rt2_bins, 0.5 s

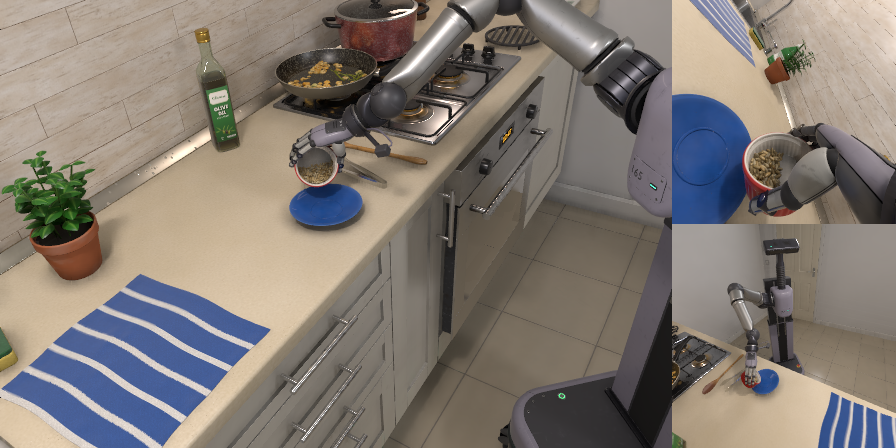R 630 -314 80, 25 -25 -93, 95 -9 28, 81, tips 12 -4 104, 18 94 101, 4 90 106, -10 87 103. Camera 743 708 695, -11 -79 -60, -98 19 -8

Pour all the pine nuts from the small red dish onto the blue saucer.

0 127 133 126 92 142 141 39 128 128 128 128 128 128 128 128 128 128 128 128
